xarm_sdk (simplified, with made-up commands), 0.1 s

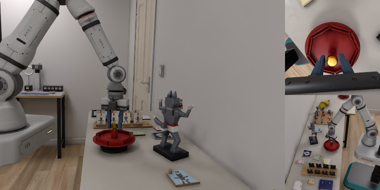R 443 143 100, 0 0 -100, 99 -16 0, 38. Camera 579 -691 351, -3 99 -13, 100 3 5
arm.set_servo_cartesian([442.9, 143.1, 100.2, -179.8, -0.1, 81.0])
arm.set_gripper_position(290)

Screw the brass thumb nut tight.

arm.set_servo_cartesian([443.0, 143.1, 100.0, -179.8, -0.1, 111.0])
